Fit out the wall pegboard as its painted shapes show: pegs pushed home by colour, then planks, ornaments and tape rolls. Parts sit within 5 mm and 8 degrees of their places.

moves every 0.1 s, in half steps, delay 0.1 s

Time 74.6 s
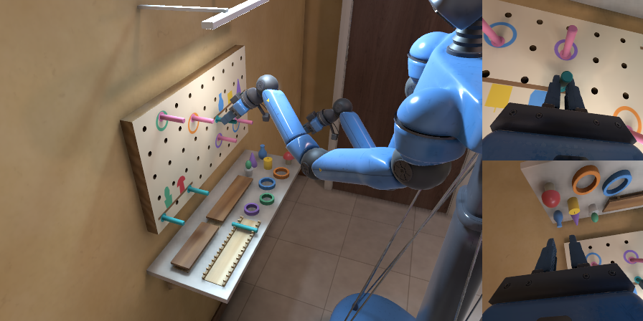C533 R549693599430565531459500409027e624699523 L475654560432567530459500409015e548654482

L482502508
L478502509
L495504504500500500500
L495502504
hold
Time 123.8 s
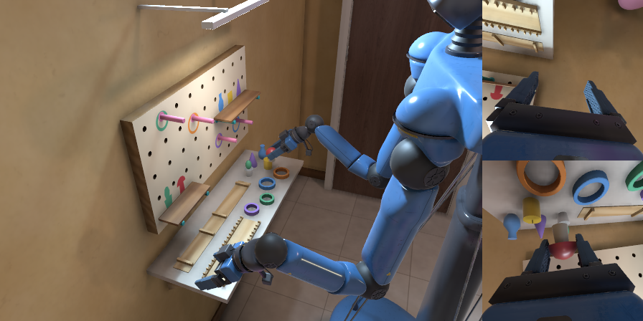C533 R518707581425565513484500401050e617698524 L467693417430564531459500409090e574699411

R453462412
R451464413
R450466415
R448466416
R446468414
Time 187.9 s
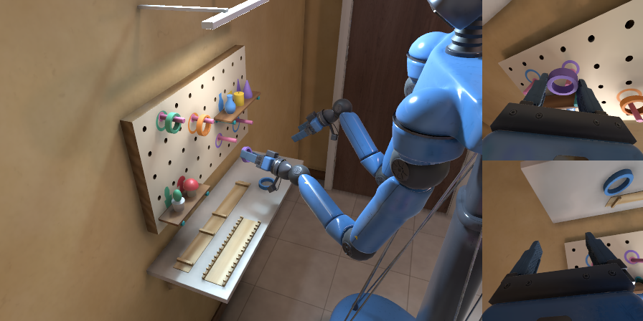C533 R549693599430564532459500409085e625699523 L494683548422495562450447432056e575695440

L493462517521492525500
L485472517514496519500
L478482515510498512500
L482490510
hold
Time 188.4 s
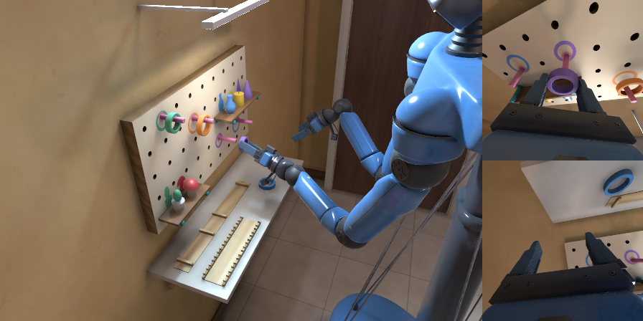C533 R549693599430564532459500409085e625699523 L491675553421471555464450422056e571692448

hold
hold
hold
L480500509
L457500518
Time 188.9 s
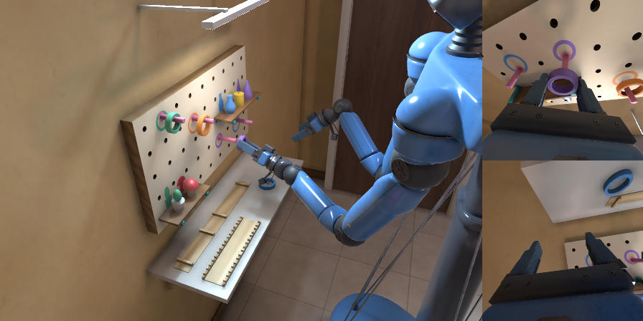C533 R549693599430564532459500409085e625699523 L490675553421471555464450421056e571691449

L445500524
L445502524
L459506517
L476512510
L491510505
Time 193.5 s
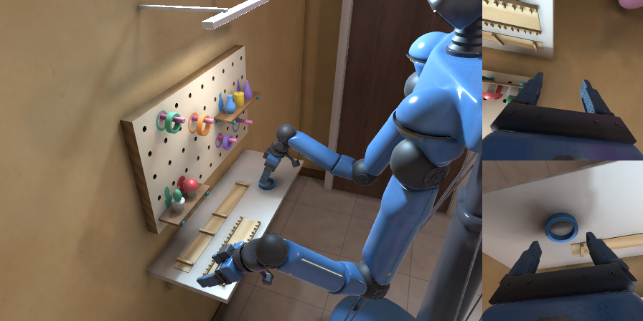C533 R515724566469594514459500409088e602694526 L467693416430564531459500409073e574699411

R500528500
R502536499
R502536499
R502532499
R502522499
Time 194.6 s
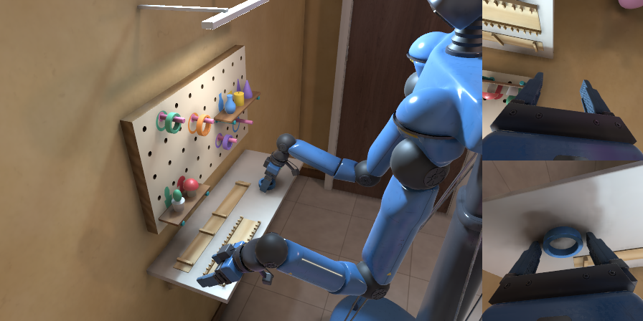C533 R515735566469594514459500409088e604695524 L467693417430564531459500409073e574699411

hold
hold
hold
hold
hold
R501472502501500502500
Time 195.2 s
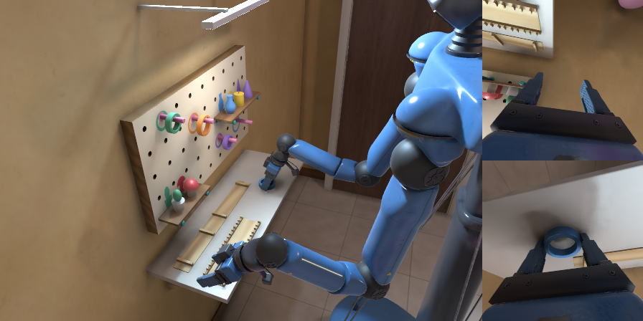C533 R515735566469594514459500409068e604695524 L467693417430564531459500409073e574699411

R499444504504498507500
R495432512511496515500
R495436516516496524500
R493446519518496530500
R493456519519496532500
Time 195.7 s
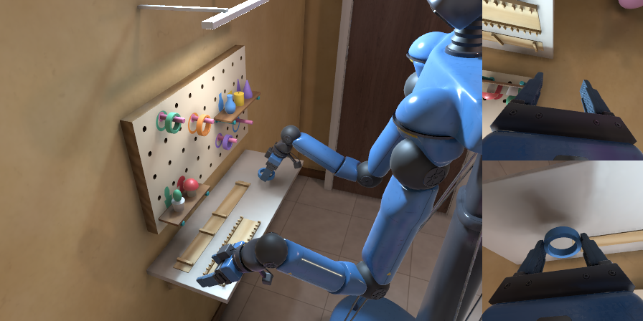C533 R514722568458589520461502408067e607696524 L467693417430564531459500409073e574699411

R493462519519496532500
R494462521520494531500
R494462521520494531500
R495462518519496532500
R495460518519496532500
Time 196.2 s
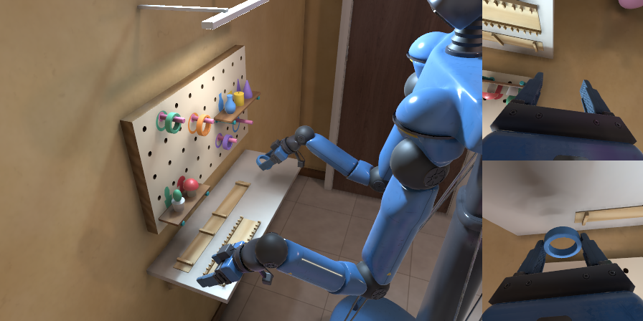C533 R512710574433567532464508407067e617699519 L467693417430564531459500409073e574699411

R497460518520496531500
R497460518520496531500
R497460516519494532500
R497460516519494532500
R497460518520496531500
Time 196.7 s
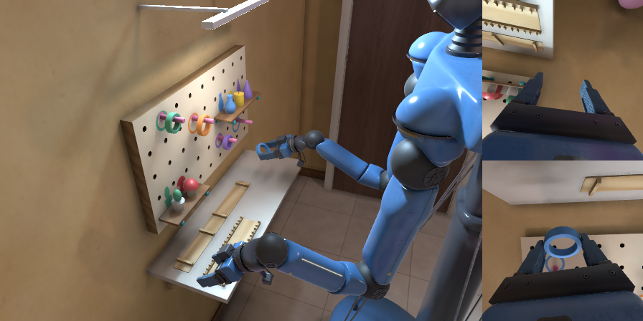C533 R511700578416538538465514407067e626700515 L467693417430564531459500409073e574699411

R497460516520496531500
R499460515519494532500
R500462515518494530500
R500462513517496528500
R499466511517496526500
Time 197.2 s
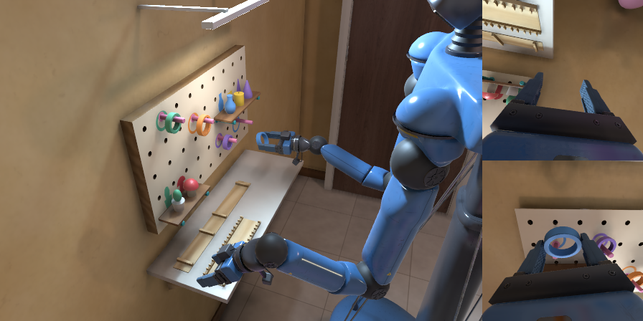C533 R511689583407505537464520409067e628700514 L467693417430564531459500409073e574699411

R501470510514496523500
R501472510513498521500
R497470509513496521500
R492470513514496523500
R488472516513498521500
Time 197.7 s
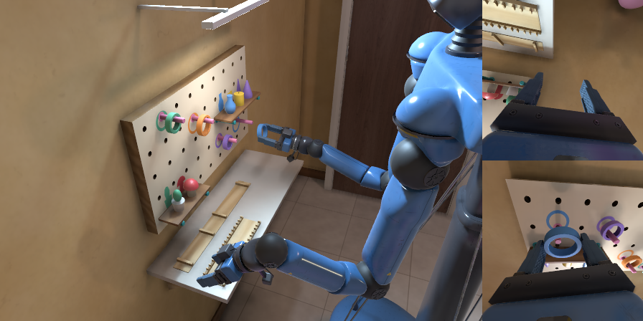C533 R510681586408480533462524411067e626700516 L467693417430564531459500409073e574699411

R482480516509500514500
R481488512505500509500
R489494506
hold
hold
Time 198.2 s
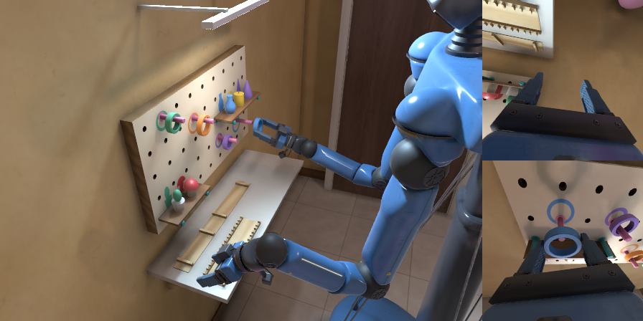C533 R506676590411467531460526412067e621699521 L467693417430564531459500409073e574699411

hold
R478498509
R455500518
R447500523
R447502523
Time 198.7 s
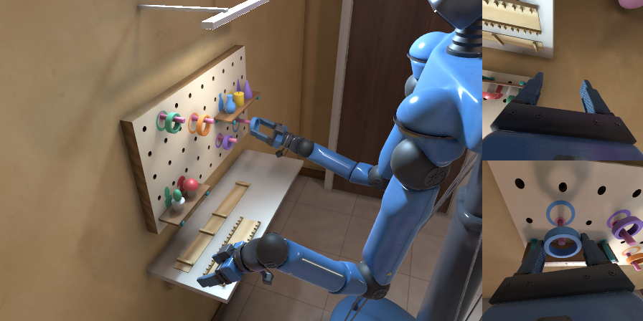C533 R502676591411467531460526412067e617698523 L467693416430564531459500409073e574699411

R459506517
R476512512
R491510505
R498502501500500500517
hold
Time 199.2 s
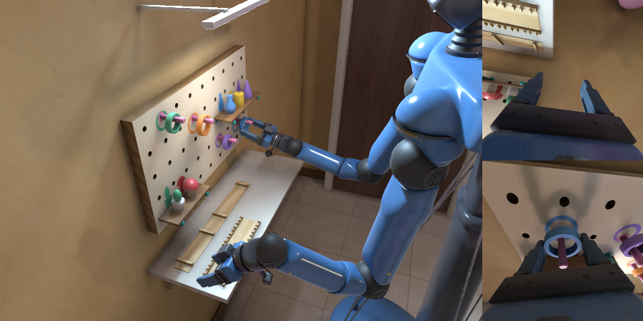C533 R493678596411467531460526412067e609696529 L467693417430564531459500409073e574699411

hold
hold
hold
hold
hold
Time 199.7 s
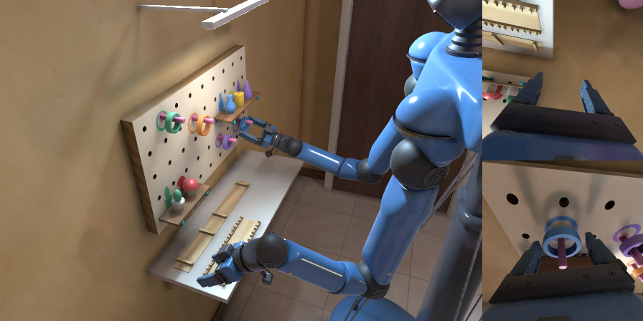C533 R493678596411467531460526412084e609696529 L467693417430564531459500409073e574699411

hold
hold
R522500491499500498500
R547502483499500496500
R565504481493500492500
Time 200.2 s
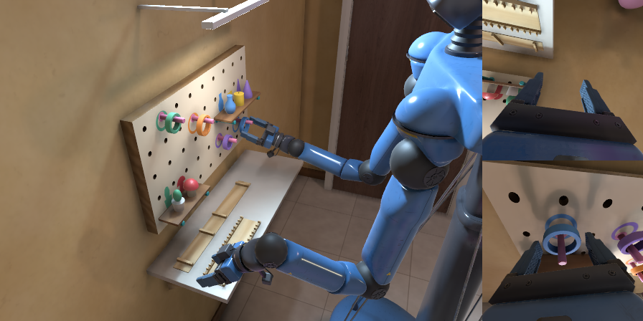C533 R496678594410468531460526412084e610696528 L467693417430564531459500409073e574699411

R571506486489502485500
R563510493486502481500
R549510501486502481500
R540512508485504480500
R541516510482504476500
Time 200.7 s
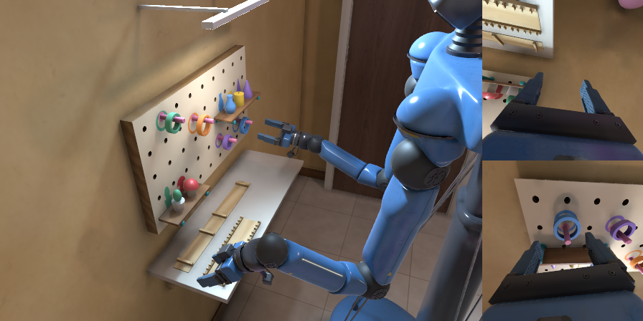C533 R512681592407486535463522410084e624700518 L467693416430564531459500409073e574699411

R545518511479504473500
R550518511478506471500
R552518513478506471500
R550518511479506473500
R549520510479504473500
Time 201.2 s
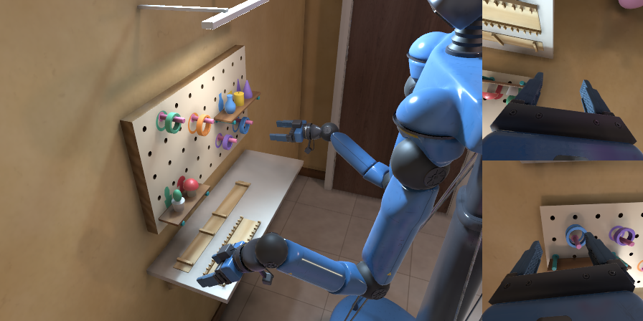C533 R525685595409517539463514408084e628700515 L467693417430564531459500409073e574699411

R551518509478504471500
R552516511478506471500
R551516509478506471500
R551516507479504473500
R549516508481504474500
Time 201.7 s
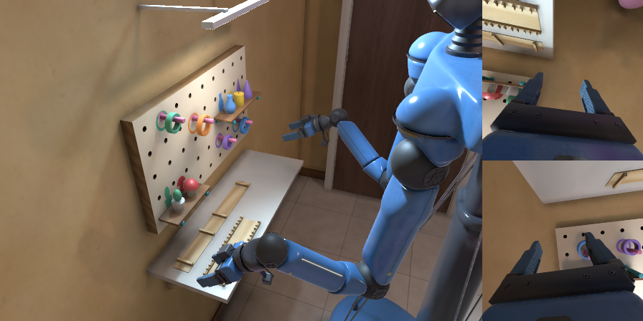C533 R540690598420547537461505408084e627700517 L467693417430564531459500409073e574699411

R544514507484504476500
R533510504488502481500
R521506502490502488500
hold
R503500501499500498500
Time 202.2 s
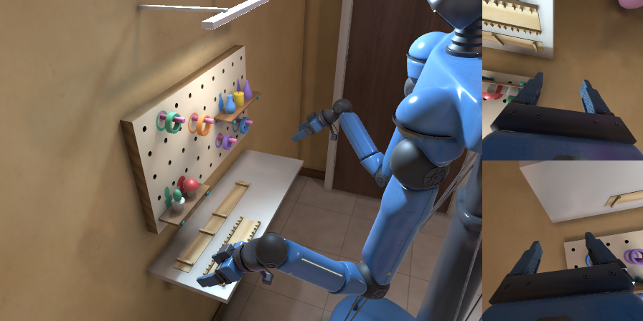C533 R549693599430564532459500409084e625699523 L467693417430564531459500409073e574699411

hold
hold
hold
hold
hold
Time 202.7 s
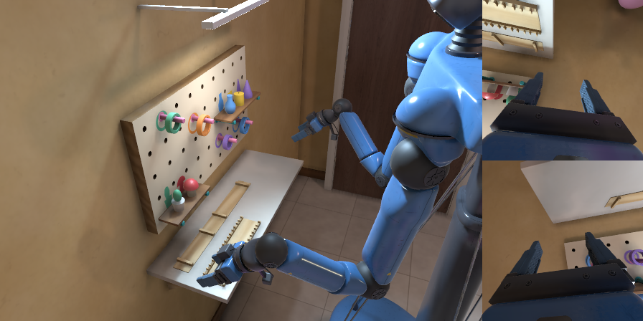C533 R549693599430564532459500409084e624699523 L467693417430564531459500409073e574699411

hold
hold
hold
hold
hold
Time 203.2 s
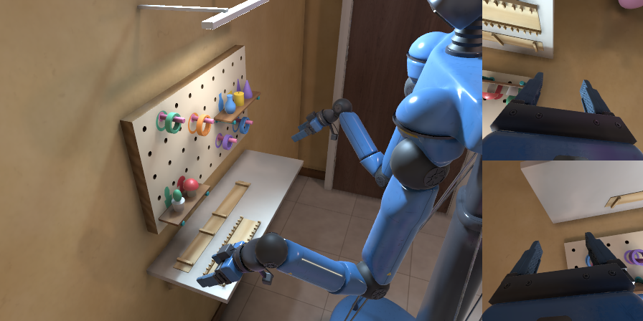C533 R549693599430564532459500409084e624699523 L467693417430564531459500409073e574699411

done
